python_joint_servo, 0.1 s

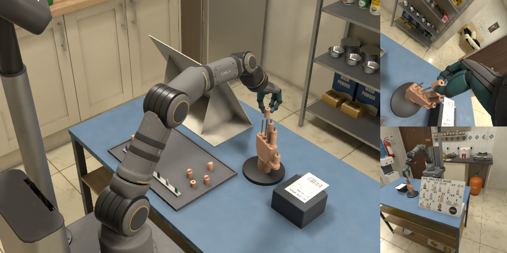R joints -12 33 -2 68 -22 48 38, 639 70 243, 0 -1 -100, 95 -30 1, 10, tips 13 26 104, 20 49 105, 5 49 105. Torso joints 575. Base. Camera -356 -737 1111, 52 61 -59, 76 -65 0
arm.servo_j([-0.208, 0.577, -0.029, 1.186, -0.384, 0.829, 0.670])
arm.gripper.move(0.010)
arm.move_thumb(0.013, 0.026, 0.104)
arm.move_index(0.020, 0.049, 0.105)
arm.move_middle(0.005, 0.049, 0.105)
torso.move(0.575)
base.move(0.000, 0.000, 0.000)

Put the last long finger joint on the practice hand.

arm.servo_j([-0.211, 0.582, -0.034, 1.203, -0.391, 0.809, 0.680])
arm.gripper.move(0.000)
arm.move_thumb(0.013, 0.033, 0.102)
arm.move_index(0.019, 0.045, 0.104)
arm.move_middle(0.005, 0.045, 0.103)
